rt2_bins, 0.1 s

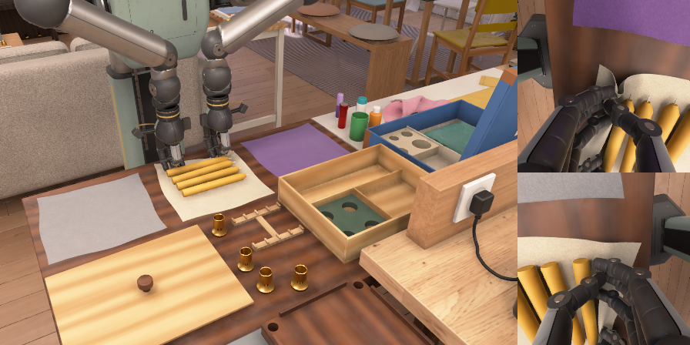R 362 -114 820, -4 1 -100, -99 10 4, 0, tips 0 -5 144, 23 -5 143, 0 6 149, -23 -8 143. L 376 25 820, -2 0 -100, 100 -2 -2, 0, tips 0 9 145, 23 7 143, 0 -7 148, -23 6 144. Base. Camera 1394 -515 1505, -70 46 -55, 55 83 0

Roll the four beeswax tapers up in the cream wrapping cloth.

0 128 127 130 128 128 128 255 128 128 128 128 128 128 128 128 128 128 128 128 128 128 131 128 128 128 255 128 128 128 128 128 128 128 128 128 128 128 128 128 128 128
